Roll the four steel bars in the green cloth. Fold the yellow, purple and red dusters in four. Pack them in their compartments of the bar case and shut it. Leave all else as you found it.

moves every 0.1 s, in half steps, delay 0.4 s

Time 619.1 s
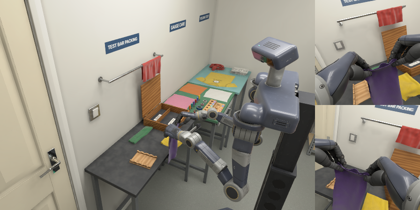C529 R537698548437576482426448543000t514542625i520554626m502549627r488547622l472549609e658704530 L524698527484575564574552457000t515459625i520446626m504449627r487453622l472451609e597703427

R473510521497500495500 L474510520498500497500e554486647
R469510523497500495500 L473510525497500495500e517480615
R468508521498500497500 L466506520496500498500e492480586
R469510518498500497500 L468510517496500498500
R471510514498500497500 L471510514498500497500
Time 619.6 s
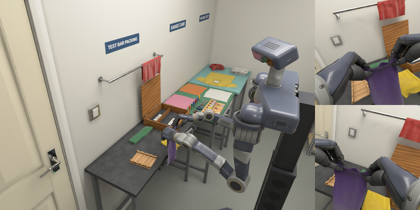C529 R533704551441578480424453544000t514542625i520554626m502549627r488547622l472549609e654705533 L520704529487578561577547456000t515459625i520446626m504449627r487453622l472451609e607704446

R474508515 L472510516498500497500
R473510518499500498500 L473510518
R473510518498500497500 L473510518499500498500
R472510516498500497500 L472510516498498497500
R472510516498500497500 L472510516498498497500
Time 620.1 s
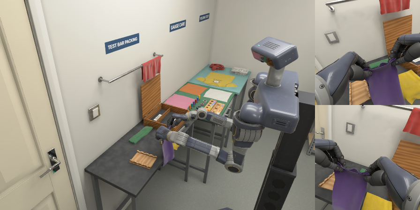C529 R524707556444580478422457545000t514542625i520554626m502549627r488547622l472549609e645704541 L512707535491580560578543455000t515459625i520446626m504449627r487453622l472451609e606699468

R472510516 L472510516498500497500
R472510516499500498500 L474510515
R474512515499500498500 L474512515499500498500
R474510515499500498500 L474512515
R474512515 L472510516
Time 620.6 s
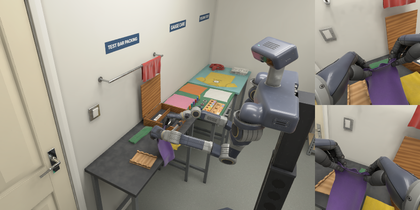C529 R516710561447581477420461546000t514542625i520554626m502549627r488547622l472549609e638702547 L504710540493581558580540454000t515459625i520446626m504449627r487453622l472451609e600695478

R474512515 L473512513
R474512515 L474512515
R474512515 L474512515
R476512514 L475512512
R477512511 L478512510
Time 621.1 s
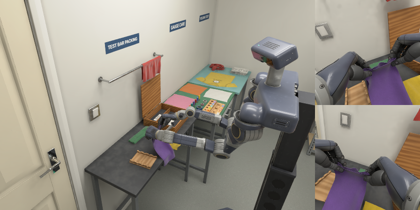C529 R508714566448582476419463546000t514542625i520554626m502549627r488547622l472549609e631699552 L496714545495582557580538453000t515459625i520446626m504449627r487453622l472451609e593691484

R482508508 L482510508
R488506507 L488506507
L495500503
R500500500 L500498500
hold
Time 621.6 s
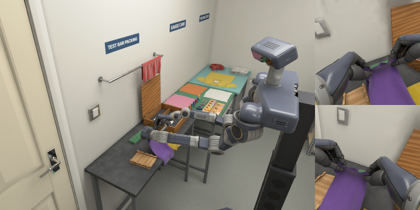C529 R501718570448582476419463546000t514542625i520554626m502549627r488547622l472549609e625696556 L488718549495582557580538453000t515459625i520446626m504449627r487453622l472451609e586688487

hold
hold
hold
hold
hold
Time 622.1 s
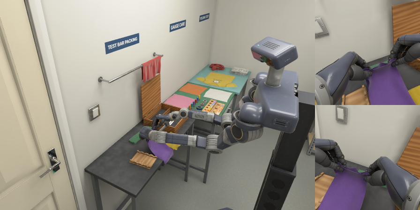C529 R499719572448582476420462546000t514542625i520554626m502549627r488547622l472549609e623695557 L487719550495582557580538453000t515459625i520446626m504449627r487453622l472451609e584687487

R500496500 L500498500
R497496499 L497498499
R496496500 L494496501
R494494501500502500500 L493494504499500498500
R493494504 L493494504
R495494503 L495496503
R497494502 L497496502500498500500
R497496499 L498496501
